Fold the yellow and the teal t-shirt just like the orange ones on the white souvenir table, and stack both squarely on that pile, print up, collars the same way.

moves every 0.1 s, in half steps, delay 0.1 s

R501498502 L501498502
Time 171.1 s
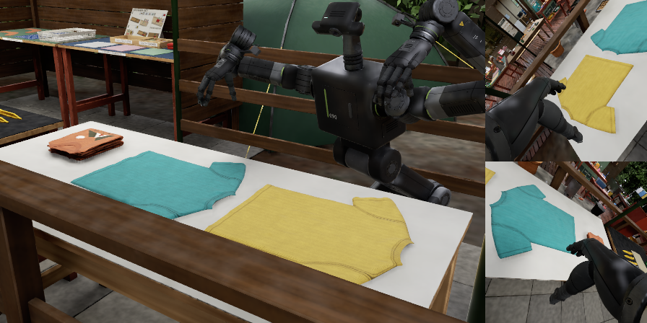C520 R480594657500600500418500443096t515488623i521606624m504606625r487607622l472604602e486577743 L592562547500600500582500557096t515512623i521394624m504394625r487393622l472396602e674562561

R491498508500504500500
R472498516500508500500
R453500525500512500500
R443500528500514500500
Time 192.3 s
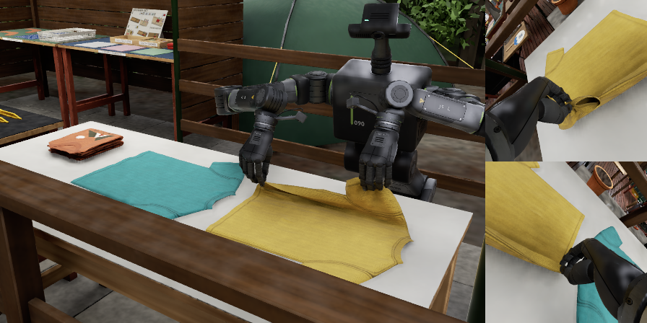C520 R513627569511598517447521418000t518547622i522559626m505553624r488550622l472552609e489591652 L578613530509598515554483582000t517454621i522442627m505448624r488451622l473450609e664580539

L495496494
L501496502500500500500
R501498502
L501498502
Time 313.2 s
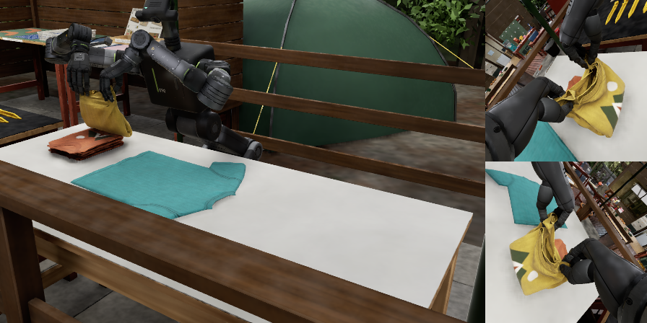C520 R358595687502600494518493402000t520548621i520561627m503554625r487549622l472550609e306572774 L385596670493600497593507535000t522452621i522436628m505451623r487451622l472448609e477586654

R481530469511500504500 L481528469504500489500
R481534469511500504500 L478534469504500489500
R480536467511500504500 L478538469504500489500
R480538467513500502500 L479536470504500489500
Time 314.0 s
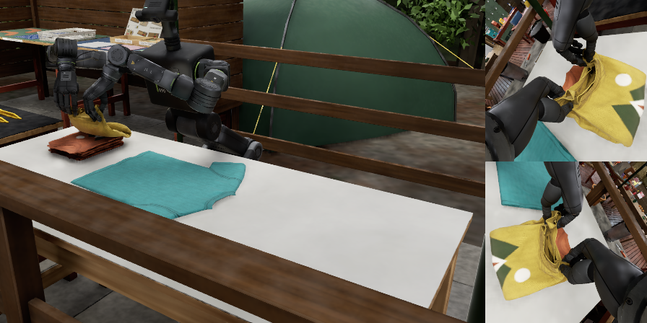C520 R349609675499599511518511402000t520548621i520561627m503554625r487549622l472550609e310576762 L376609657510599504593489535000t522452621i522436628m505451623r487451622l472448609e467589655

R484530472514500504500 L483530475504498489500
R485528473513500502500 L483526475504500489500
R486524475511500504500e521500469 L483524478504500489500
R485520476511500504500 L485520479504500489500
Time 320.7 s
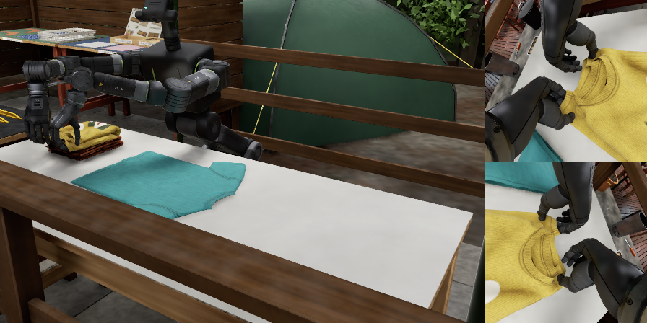C520 R334624647496598521518521404026t515527624i521568626m504568626r487568622l472570609e328582738 L358625632520598508591479535024t515472625i521433626m504433625r487434622l472431609e443590661

R491494492487500498500 L495494488495498512500
R492494494487502498500 L494494490495498512500
R493492495487504498500 L496492490496498511500
R495488497487504498500 L498488491496498511500t500501499r500499500
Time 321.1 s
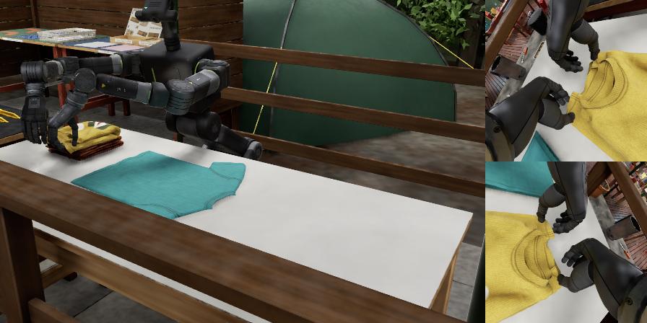C520 R332624645498599513517513402026t515527624i521568626m504568626r487568622l472570609e325583740 L356624630512599505592487536024t515472625i521433626m504433625r487434622l472431609e446591660

R494484500487502498500 L502484493495498512500
R496480501487502498500 L500480494494498511500t500501500m500499500l501499500
R494474502490504498500 L502474493494496511500
R493470504490506498500t500499501 L503470495495496510500t500501500i500499499r500499500l500499500
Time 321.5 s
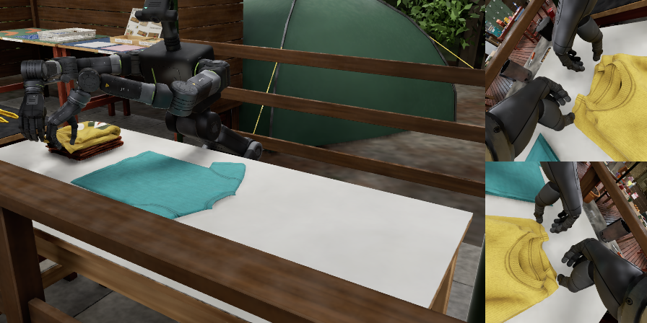C520 R331621644499600505516505401026t515527624i521568626m504568626r487568622l472570609e323583742 L356621628505600502593495537025t515473624i521433626m504433625r487433622l472431609e448592659

R492464507493508498500 L510466496498494507500t500501500
R494460511496508501500t500499500m500501499r500501500l500501500 L516460497500494503500i500498500m500499500r500499500l500499500
R497450521498510501500m500501500e490470516 L525450502500492500500
R495444534500512500500t500499500i500501500r500501500 L536442505500488500500t500501500m500499500r500499500l500498500
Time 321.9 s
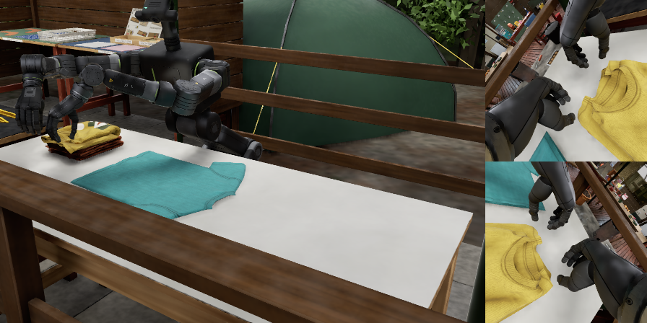C520 R329614645500600500510500401027t515526625i521568626m504568625r487569622l472570609e320580746 L358614626500600500591500541027t515474624i521432625m504432625r487432622l472430609e452589658

R495440544500514500500m500501500r500501500l500501500 L546438510500486500500m500499500e535470491
R498440549500514500500 L552440511500484500500t500501500r500499500
R499446551500514500500 L556448513500486500500
R499456551500516500500 L557458514500486500500
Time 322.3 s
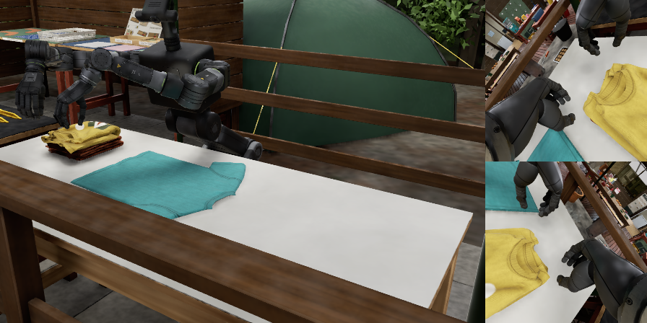C520 R328604652500600500502500400029t514525625i521569626m504569625r487570622l472571609e316575752 L366604628500600500587500549029t515475624i521431626m504431625r487431622l472428609e458585656

R502466554502516499500 L558464518500486500500
R506468559502516499500 L561466521502486499500
R508470564500516500500e480480547 L565470526502486499500
R509472566500518500500 L569474528500486500500
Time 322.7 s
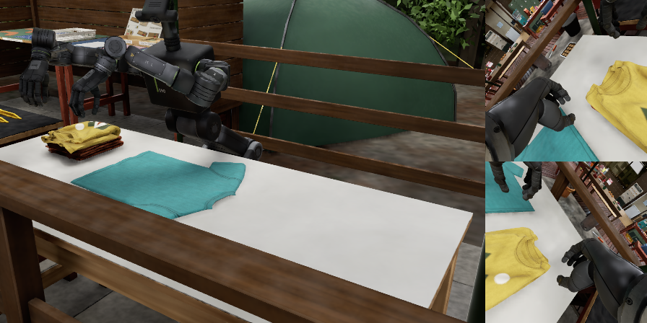C520 R328596663500600500491500400029t514525625i521569626m504569625r487570622l472571609e312571760 L377596631500600500582501558029t515475624i521431626m504431625r487430622l472428609e468582655

R511478567500518500500 L572478531500486500500
R510482563502516499500 L566482527502488499500
R507488542 L543490519502492499500
R503494519 L518494508
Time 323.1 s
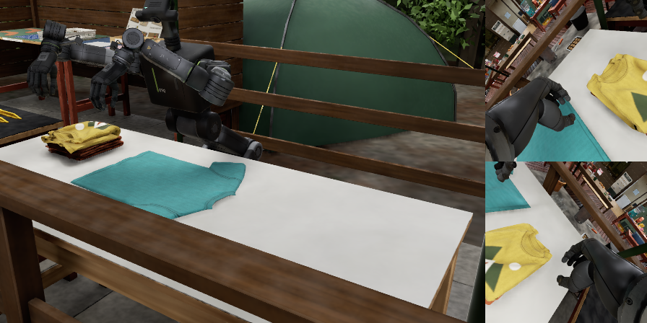C520 R330592676500600500478500402029t514525625i521569626m504569625r487570622l472571609e308568770 L391592636500600500576501565029t515475624i521431626m504431625r487430622l472428609e479582654

R501500504501500502500
R500500500
R501498502500500500500
B500502500
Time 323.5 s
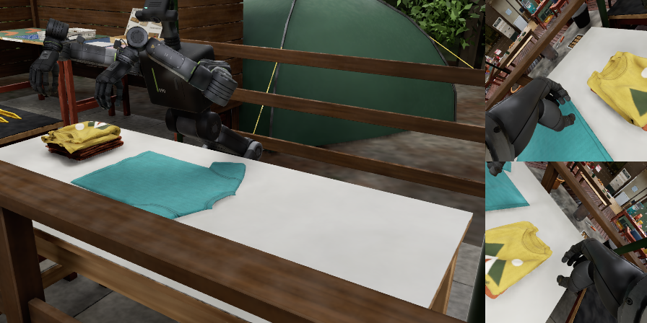C520 R331591678500600500477500403029t514525625i521569626m504569625r487570622l472571609e308568772 L393592637500600500575500566029t515475624i521431626m504431625r487430622l472428609e481582655

B499509500
B499520500
B498531500
B498540501
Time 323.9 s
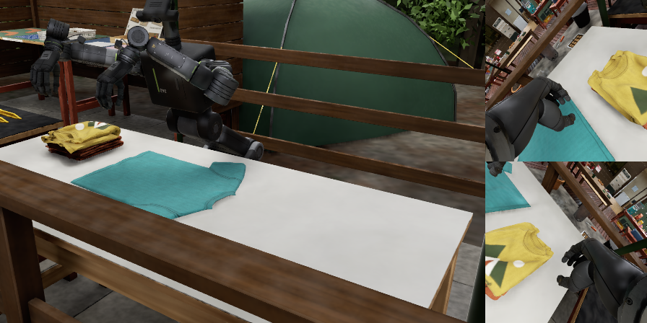C520 R333592677501600500477500403029t514525625i521569626m504569625r487570622l472571609e311568770 L395591636500600500575500566029t515475624i521431626m504431625r487430622l472428609e484582653

B497549501
B497556501
B496562501
B496566501
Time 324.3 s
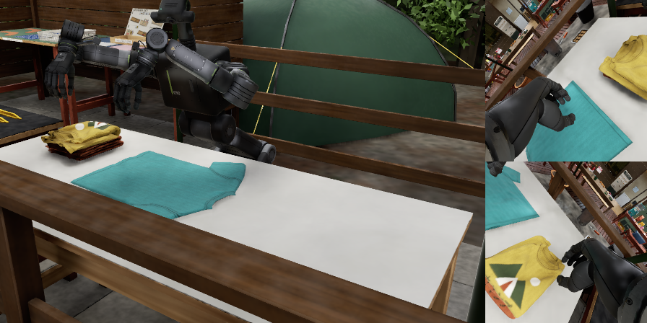C520 R353591665500600500477500403029t514525625i521569626m504569625r487570622l472571609e333568756 L416591624500600500575500566029t515475624i521431626m504431625r487430622l472428609e506582640

B496570501
B496571501
B495570501
B496567501
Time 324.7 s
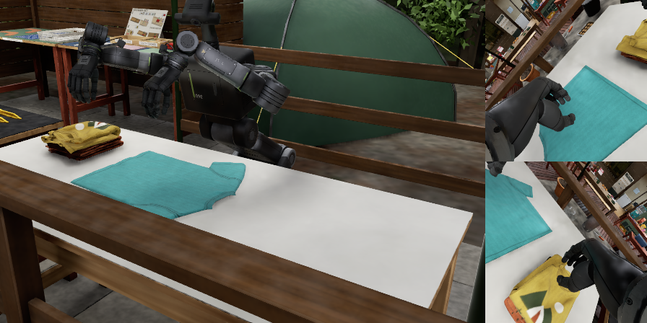C520 R375591652500600500478500403029t514525625i521569626m504569625r487570622l472571609e352568745 L438591611500600500574500567029t515475624i521431626m504431625r487430622l472428609e525582629

B496563501
B497558501
B497552500
B497544500
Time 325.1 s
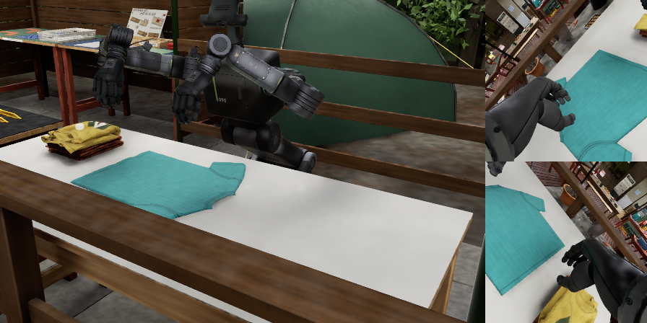C520 R399591638500600500478500402029t514525625i521569626m504569625r487570622l472571609e375568731 L462592597500600500574500567029t515475624i521431626m504431625r487430622l472428609e549582616

B498534501
B498525501
B499514500
hold
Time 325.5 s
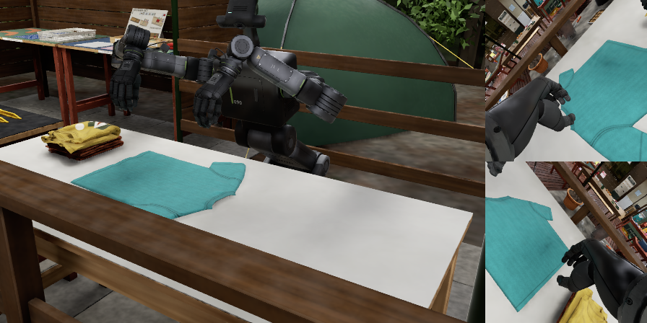C520 R413591630500600500478500402029t514525625i521569626m504569625r487570622l472571609e389568723 L476592589500600500574500567029t515475624i521431626m504431625r487430622l472428609e563582608

hold
hold
hold
hold
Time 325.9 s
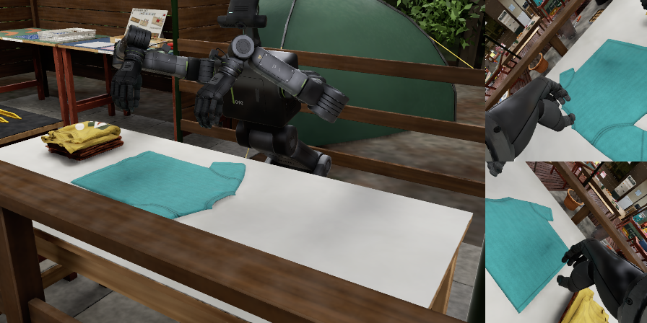C520 R413591630500600500478500402029t514525625i521569626m504569625r487570622l472571609e389568723 L476591589500600500574500567029t515475624i521431626m504431625r487430622l472428609e563582608

hold
hold
hold
R502506511500506500500m500499500r500499500l500499500 L510506518500496500500
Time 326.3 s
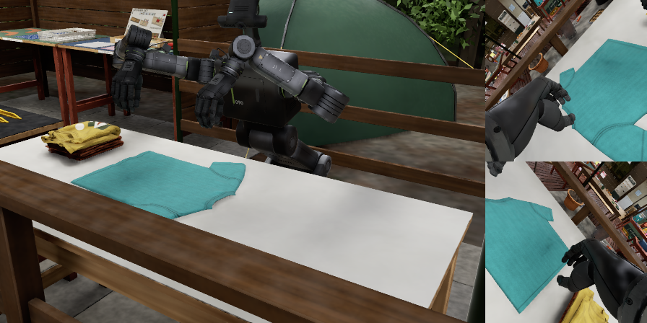C520 R413591630500600500478500402029t514525625i521569626m504569625r487570622l472571609e389568723 L476591589500600500574500567029t515475624i521431626m504431625r487430622l472428609e563582608

R506516522500512500500 L520516535500492500500
R508524530500516500500 L528524547500490500500
R509524529500516500500 L529524549500490500500
R508528530500516500500 L529526549500488500500
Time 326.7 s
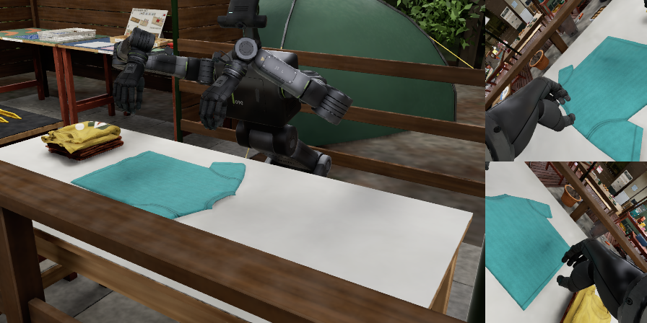C520 R414594633500600500471500404029t514525625i521569626m504568625r487569622l472571609e388569725 L479595595500600500571500570029t515475624i521431626m504431625r487430622l472428609e567583608

R508532530500516500500 L529530552500488500500
R508534533500516500500 L530534553502488499500
R509534532500516500500 L529534552502488499500
R509536529500516500500 L528536547500490500500
